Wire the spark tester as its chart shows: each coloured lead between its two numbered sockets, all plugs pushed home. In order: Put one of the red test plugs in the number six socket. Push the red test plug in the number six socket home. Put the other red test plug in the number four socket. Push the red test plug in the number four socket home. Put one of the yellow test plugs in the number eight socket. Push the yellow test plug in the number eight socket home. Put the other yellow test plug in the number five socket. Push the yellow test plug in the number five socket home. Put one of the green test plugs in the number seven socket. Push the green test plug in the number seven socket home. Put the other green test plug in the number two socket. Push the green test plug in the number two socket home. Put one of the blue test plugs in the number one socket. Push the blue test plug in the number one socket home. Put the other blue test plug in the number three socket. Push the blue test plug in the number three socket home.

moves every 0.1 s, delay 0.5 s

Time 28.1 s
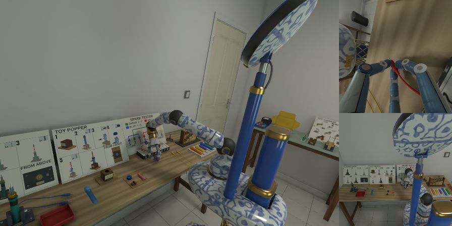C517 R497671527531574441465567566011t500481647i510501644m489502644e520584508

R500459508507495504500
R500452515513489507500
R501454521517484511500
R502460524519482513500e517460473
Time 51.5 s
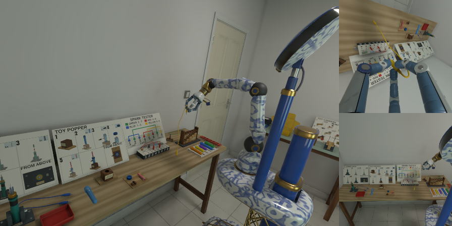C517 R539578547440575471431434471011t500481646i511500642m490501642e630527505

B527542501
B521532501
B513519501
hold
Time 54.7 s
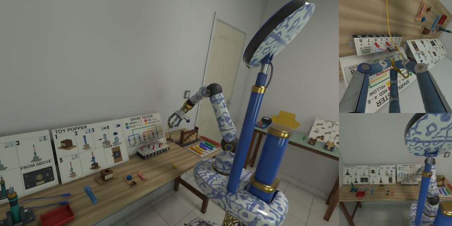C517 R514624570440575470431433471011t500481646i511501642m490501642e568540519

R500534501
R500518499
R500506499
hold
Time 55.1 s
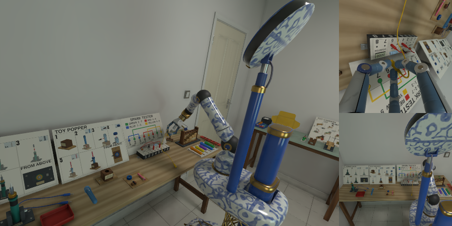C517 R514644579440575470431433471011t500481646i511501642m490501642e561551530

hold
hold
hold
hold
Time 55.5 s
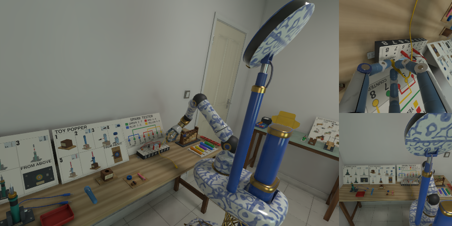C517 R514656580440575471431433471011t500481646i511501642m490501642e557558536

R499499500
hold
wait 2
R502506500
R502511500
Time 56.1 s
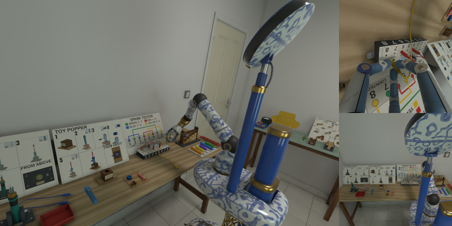C517 R514656580440575471431434471011t500481646i511501642m490501642e557558535

R500510500
R497506500
R496503501
R495503501
R496502501
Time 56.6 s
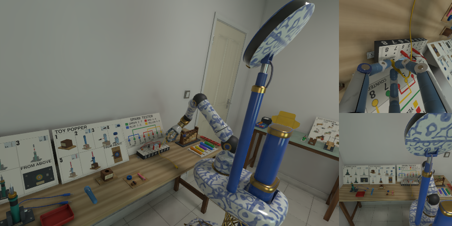C517 R514657580440575471431434471011t500481646i511501642m490501642e557559536

R497502500
R499502500
R500502499
hold
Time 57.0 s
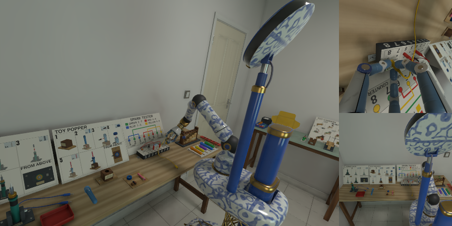C517 R513660580440575471431434471011t500481646i511501642m490501642e556561537

hold
hold
R499502500
R499503500
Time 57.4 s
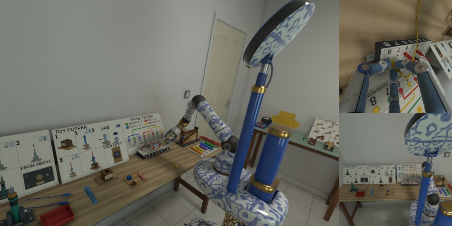C517 R512661580440575471431434471011t500481646i511501642m490501642e556561537

R499503501
R499504500
R500505500
R500505500
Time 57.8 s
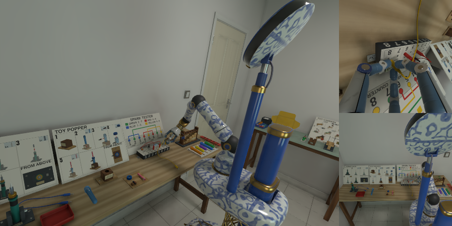C517 R512661580440575471431434471011t500481646i511501642m490501642e555561537

hold
hold
hold
Rt500503500i504507504m494507505
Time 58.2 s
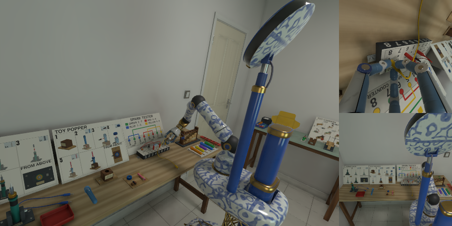C517 R512662580440575471431433471011t500481646i511501643m490502642e555562538

Rt500503499i500505502m498505503
Rt500508497i493500498m506500499
Rt500512494i485494492m514493492
R499499499501500499500t500509495m513494492
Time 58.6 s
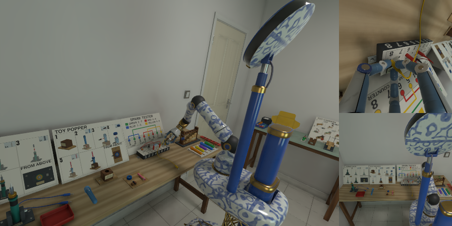C517 R512663580440575471431433471011t500481646i511502643m490502642e555563538

R498498499503500495500t500495503i503504502m497504502
R497497499505500490500t500492504i504506503m496505503
R497495498507500484500t500492504i504506503m496506503e484493473
R497493498509500480500t500495503i502504502m498503502
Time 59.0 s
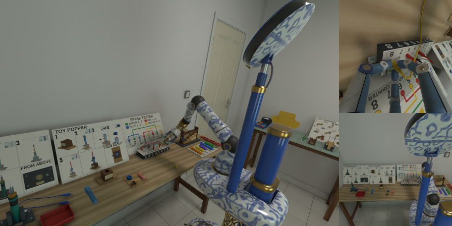C517 R512663580440575471431434471012t500485645i512505645m488506645e555563538

R497491499511501478500t500500501i500500501m500501500
R498490500511501477500t500502499i499499499m501499499
R498491499511500477500m501499499
R497492499511500479500
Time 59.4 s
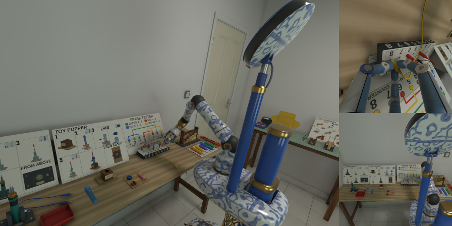C517 R511663580446580474427440469014t500485646i513506646m487507646e554561535

R498495500507500487500t500501500
hold
hold
hold
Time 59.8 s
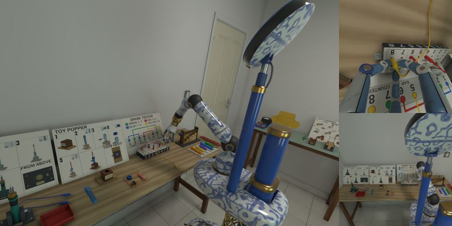C517 R511660580471595486413468463019t500482648i515509647m485509647e546559521

R500499499t500504500i498499501m502498501
R500498499500501500500t500505500i497498501m504497501
Rt500505500i496497500m504497500
Rt500501499i498499499m502499499
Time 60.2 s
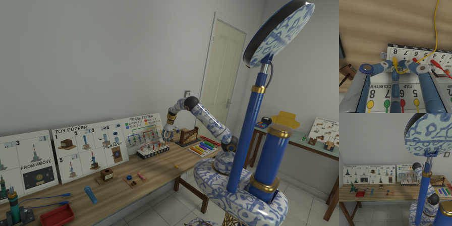C517 R511658580490599495409489461017t500484647i514509646m485509646e541561514

R500501500t500506497i492495496m508495495
Rt500501500i498499500m502499500
R500502500t500503499i496497498m505497498e497503497
R501503500t500509496i489493493m512494493
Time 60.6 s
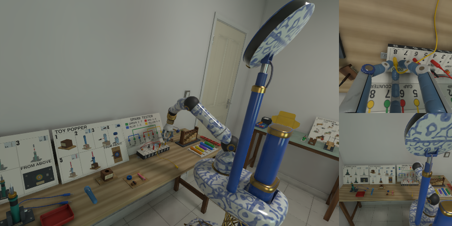C517 R511658579490599496408489461013t500487647i513508647m487508647e541561513

R500504500t500514492i482490488m518490488
R500504500t500512494i485492490m515492490
R500506500t500510494i486492491m514492491
R500508499t500509495i487493492m513493492
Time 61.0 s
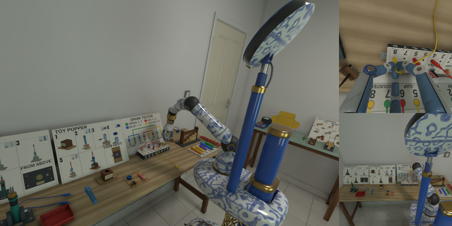C517 R511658579490599496408489462002t500491645i508505645m492504645e541561513

R500510500
R499511500
R499510500
R500509499m513492492
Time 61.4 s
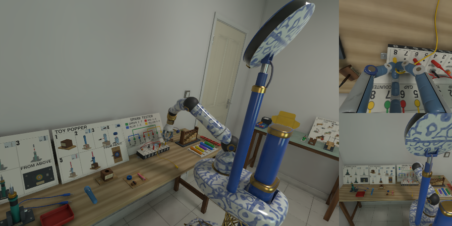C517 R511659579490599496408489462000t500493645i508504645m493504645e540562513

hold
R500509500500500499500
Rt500510495i485492491m515491491
hold
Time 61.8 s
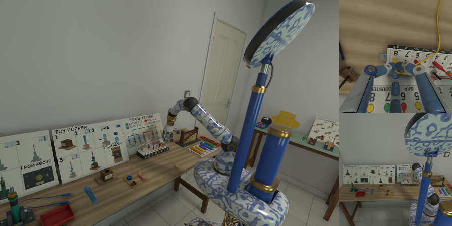C517 R511660580490599496408489462000t500493645i508504645m493504645e540562513

R499508500
R499504500t500505497i490495494m509494494
R500500500t500495500i501501499m499500499
R500497500t500489502i508505502m492504502
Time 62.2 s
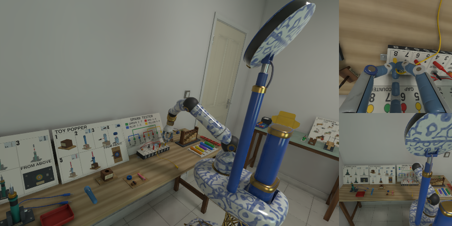C517 R511661580490599496408490461000t500493644i508504645m493505644e540563513

R500494500t500488502i509506502m491505502
R500489500t500492502i508505502m491505502
R500486500i504502501m496502501
R500480500
R500472499e505491494
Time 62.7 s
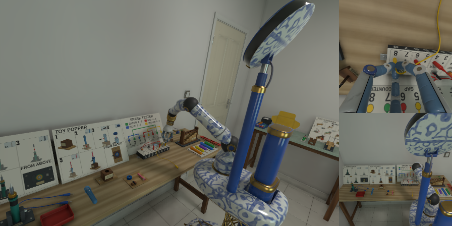C517 R511660579491599496408490462006t500488645i510505645m491505645e540562513

R501461496498504499500t500501500e507489492
R502456491495508496500i499500500e507489493
R504470484490514493500e502497498
R506490478487520489500e494506501
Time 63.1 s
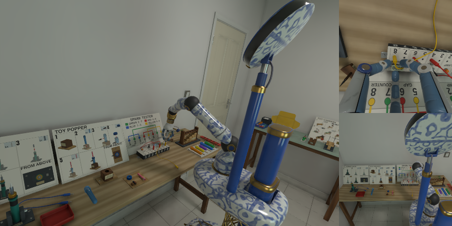C517 R511655579491599496408490462023t500480647i517510647m483510646e541560512

R507505475486523487500e489514503
R508511474486523486500
R508513473486523485500
R508513474487522483500
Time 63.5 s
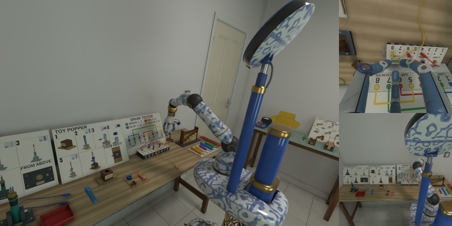C517 R512639575495599490404492473022t500481647i517510647m483509647e544555509

R508514474488522482500
R508514474489521481500
R508514474490520480500e486523502
R508514474490520479500e488522502
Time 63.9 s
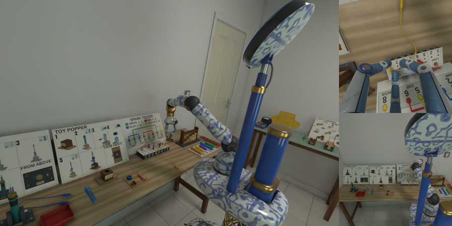C517 R515641566506596474400506501021t500481647i516510647m483509647e541559509

R507514474491519479500e493516506
R508513474492518478500e497511509
R508513473493517477500e500507511
R508514473493517476500e502506514
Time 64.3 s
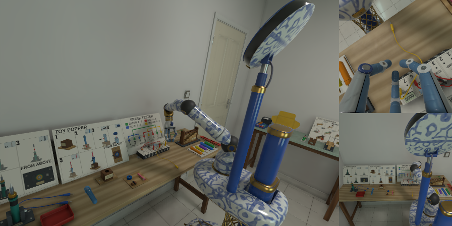C517 R519646554519587455410534528021t500481647i516510647m483509647e536566511

R509518472494516475500e502508515
R509522471495513476500e498513511
R508524476497508484500
R507523483
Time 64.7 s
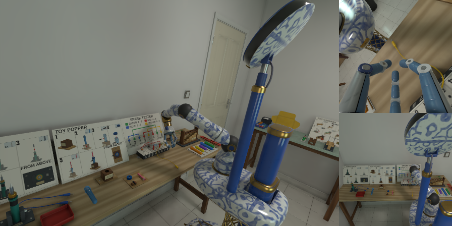C517 R523652541532571437440566545021t500481647i516510647m483509647e533574514

R505515491500501499500
hold
hold
hold
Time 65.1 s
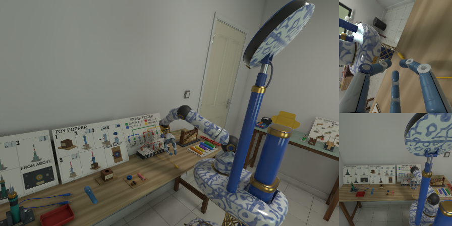C517 R526659531539556427471583548021t500481647i516510647m483509647e533577518

R502503497
R505508492
R508513487500499500500
R510517484
R508518486
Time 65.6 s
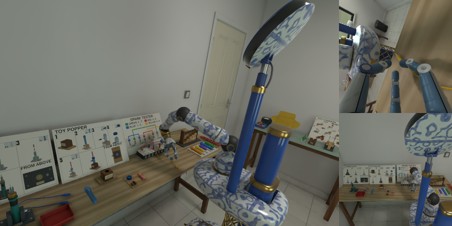C517 R528664528539555426474584548021t500481647i516510647m483509647e531580517

R505517491
R503514495
R501510497
R501506498
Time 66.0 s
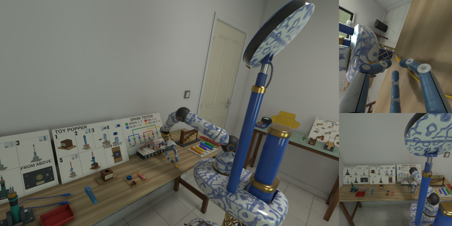C517 R530668524540555426474584548021t500481647i516510647m483509647e531580516

Ri501504501m500504501
Ri502506502
Ri502507502m499506502
R500503499499500500500i490498500m510499500
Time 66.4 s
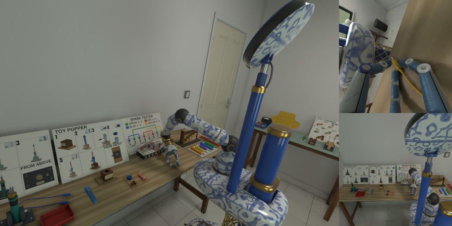C517 R532675520540554426474584548019t500481647i515506646m484506646e529583515

Ri483495491m516495492
Ri485495491
Ri488499493m511500494
Ri490501495
Rm510502496
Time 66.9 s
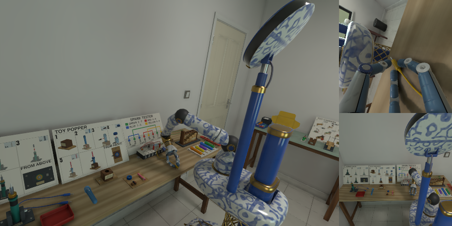C517 R532675520540555427474584548018t500481647i515505645m484505645e529583515

hold
hold
hold
hold
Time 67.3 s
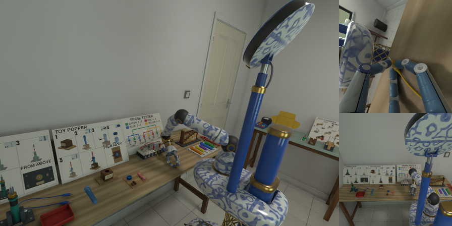C517 R532676520540554426474584548011t500481647i511501643m488501643e529584515

R500497500
R500493500
R500490500
R501490500e500495495
R501493500e500497496
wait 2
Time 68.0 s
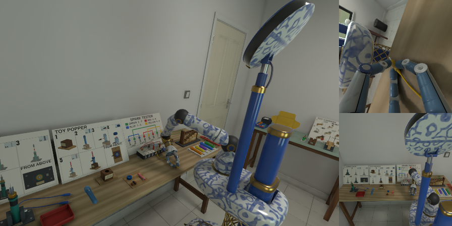C517 R532675520540554426474584548011t500481647i511502643m488502644e529582515

hold
Ri484495490m516495490
hold
hold
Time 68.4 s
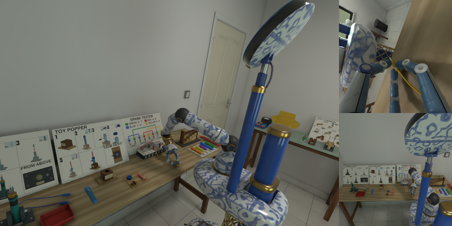C517 R532672520540554426474584548011t500481647i511502643m488503644e530581513

Ri485498492m516498492
Ri485500493
hold
hold
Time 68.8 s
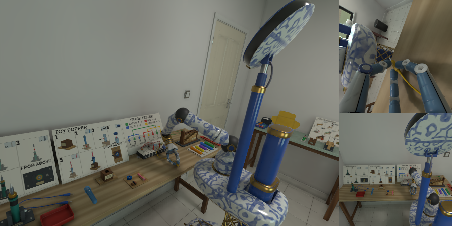C517 R532672520540554426474584548010t500481647i510500642m489501643e530581513

hold
hold
R500487500
R499474501501499501500
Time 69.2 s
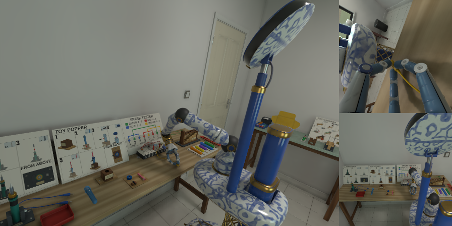C517 R532672520540554426474584548010t500481647i510500642m489501643e530581513

R496461509507494504500
R492454518513489508500
R489457525517485512500e517461476
R487465529519483514500
R486470530519482516500
R487470531518482517500
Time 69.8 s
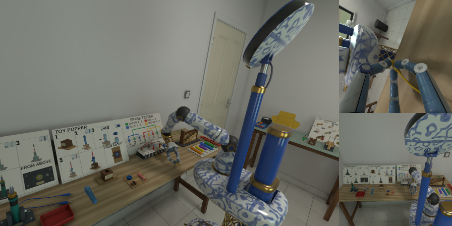C517 R532665520540556427472583549010t500481647i510500642m489502643e533573511

R489470531517482518500
R488470531517482520500
R488471531515482521500
R489471531514482522500
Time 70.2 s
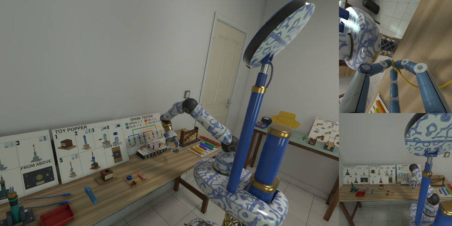C517 R527649532540579453447562558010t500481647i510500642m489502643e541557501

R489471531512482523500
R489471531511482523500e535478502
R489472532509482524500e532483506
R487474532507482525500
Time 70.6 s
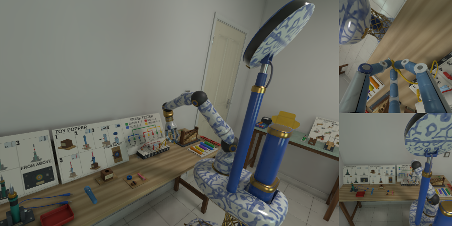C517 R523639544527594479423534554010t500481647i510500642m489502643e550547497

R481481530505482525500
R471491528504483525500
R459506522503484524500
R452519517501486522500
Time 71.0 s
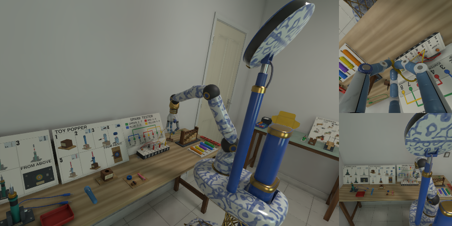C517 R516626559494600500405494531010t500481647i510500642m489502643e568535498

R452530509499487520500
R461536501498488519500e480522531
R489537485499491514500e494510517
R516538472499496508500e506498504
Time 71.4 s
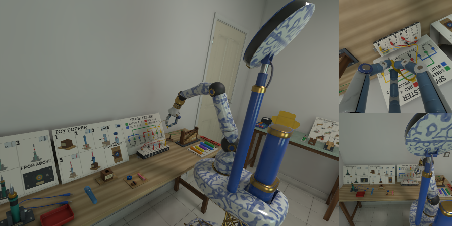C517 R508619569463593501407463508010t500481647i510500642m489502643e572534504

R528543470
R523548478
R512545488
R505534496
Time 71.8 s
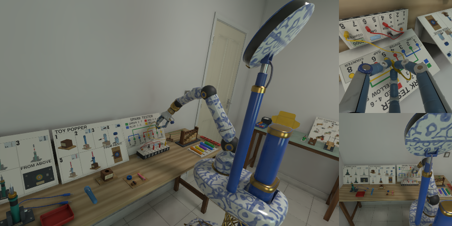C517 R487631573438578490423437490010t500481647i510500642m489502643e563543518

R501518499
R500507500
hold
hold
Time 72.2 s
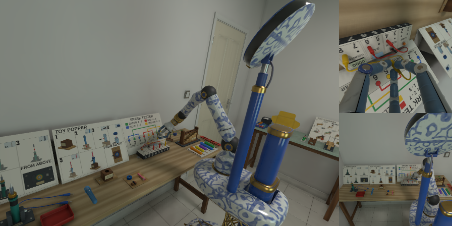C517 R496649563434575489426434489010t500481647i510500642m489502643e563544521

R501502500
R501505499
R501507499
R501507499
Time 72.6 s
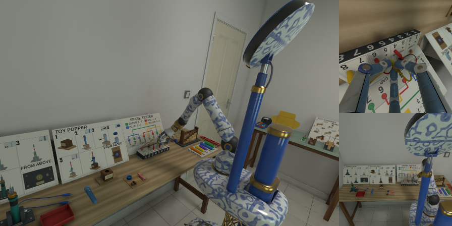C517 R497656562435575489426434489010t500481647i510500642m489502643e561546523

R499506500
R497504502
R496504503
R496503502
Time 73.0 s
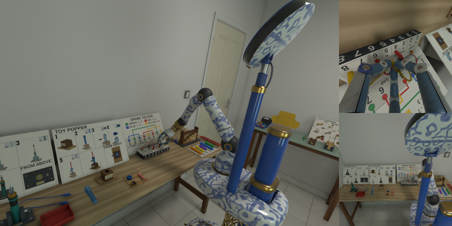C517 R497657562435575489426434489010t500481647i510500642m489502643e561547524

R496503501
R497502501
R498502501
R499502500
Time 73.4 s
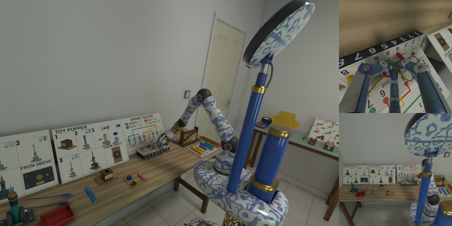C517 R497659562435575489426434489010t500481647i510500642m489503643e560548525

hold
R500501500
hold
hold
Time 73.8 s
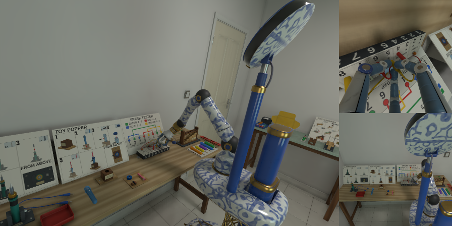C517 R495661563435575489426434489010t500481647i510500642m489502643e559550526

R500502500
R500503500
R500504501
R500504501
R500505500
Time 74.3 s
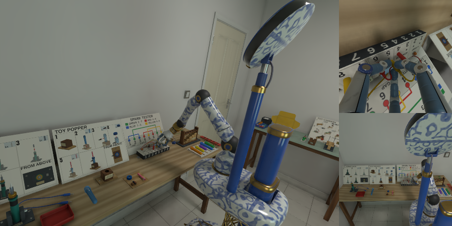C517 R495661563435575489426434489010t500481647i510500642m489502643e559550526

R500505500
hold
hold
hold
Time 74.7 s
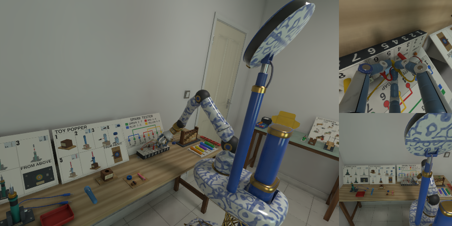C517 R495662563435575489426434489010t500481647i510500642m489503643e558550526

Rt500503499i503507503m498505502
Rt500506498i499504502m502502501
R498501500501500497500t500509496i494501499m507499498
R496499499501500493500i492498497m508497496
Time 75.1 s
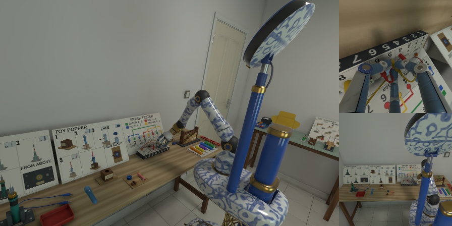C517 R495663563435575489426434489010t500481647i510500642m489503643e558551527

R495496499502499487500t500496502i503505503m497503502
R495494499503499481500i504507504m496505503
R495491500504500477500i505508504m496506503e478502466
R496491500505501475500i502505502
